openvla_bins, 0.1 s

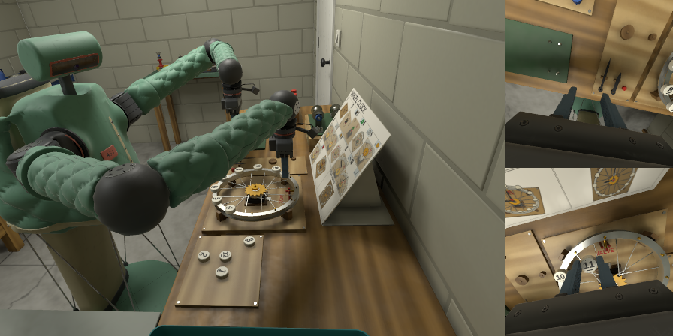R 102 10 959, 7 87 48, -8 49 -87, 29. L -61 -160 1199, 8 87 48, -8 49 -87, 45. Base. Camera 559, -8 -87 -48

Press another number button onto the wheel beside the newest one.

131 128 132 128 128 128 1 128 128 128 128 128 128 105 128 128 128
